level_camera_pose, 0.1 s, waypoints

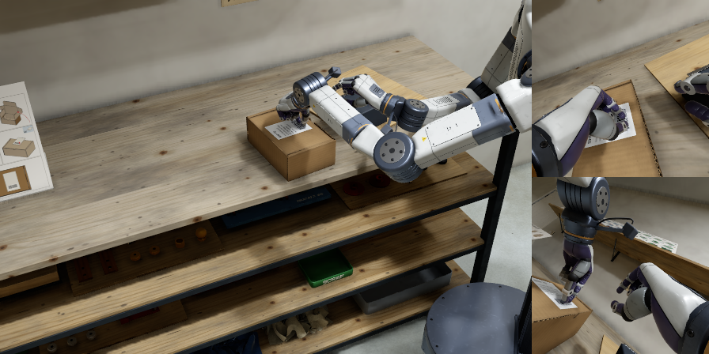R 171 954 1621, -75 43 51, -40 -90 17, 8, tips 15 30 124, 15 63 125, 7 44 74, -10 40 66, -22 39 59. L 67 1023 1598, 18 96 21, 63 5 -77, 0, tips 14 -37 124, 16 -57 125, 6 -43 74, -10 -40 66, -21 -39 60. Base. Camera 1121, -2 61 79, 100 3 0
R543739655425543551460410517008t500500500i500500500m500500500r500500500l500500500 L517756649518596521563505423000t500500500i500500500m500500500r500500500l500500500 B500500500

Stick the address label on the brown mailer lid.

R542739655425543551460410517007i501500499l501500499 L517756650519596521564505423001t501500500m500500499l499500499
